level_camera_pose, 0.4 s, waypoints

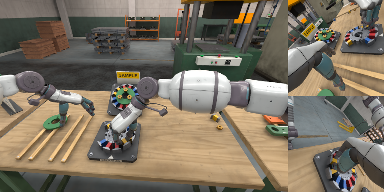R -88 460 387, -11 99 10, -85 -4 -52, 4, tips 22 41 153, 25 75 155, 8 56 79. L -330 443 506, 1 100 1, -81 1 -59, 119, tips 21 14 152, 30 -128 154, 5 -130 154. Base. Head 4 32. Camera 520, 0 53 85, 100 0 0
R478615347489599510415496448004t500500500i500500500m500500500 L418611377501600501419501441119t500500500i500500500m500500500 B500500500 E500500

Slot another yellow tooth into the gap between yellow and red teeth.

R478615347489599510415496448020t498488500i498512500m500499508 Li500498499
